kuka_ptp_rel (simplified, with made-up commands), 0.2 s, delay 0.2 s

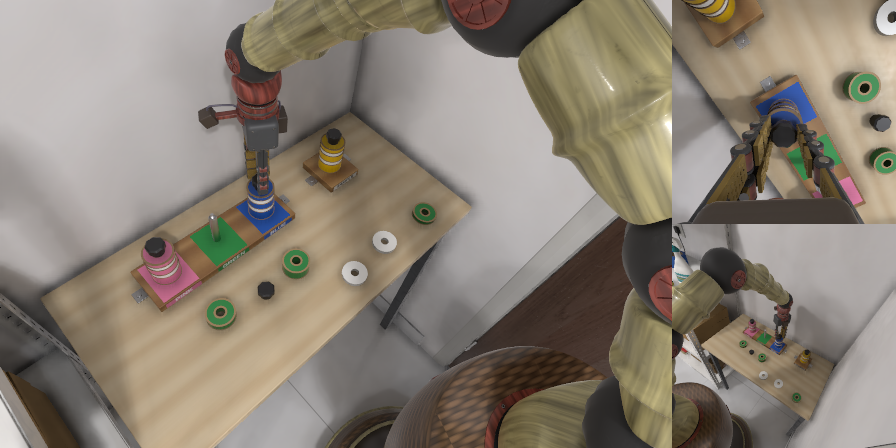R joints -19 29 29 76 0 46 114, 648 214 127, 0 0 -100, -100 9 0, 31. Torso joints 255. Base. Camera 113 351 793, 48 -30 -82, -37 -92 12

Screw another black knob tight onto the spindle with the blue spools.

PTP_REL {A1 0.05, A2 -0.02, A3 0.00, A4 0.04, A5 -0.11, A6 0.04, A7 21.12}
GRIP(47.6)
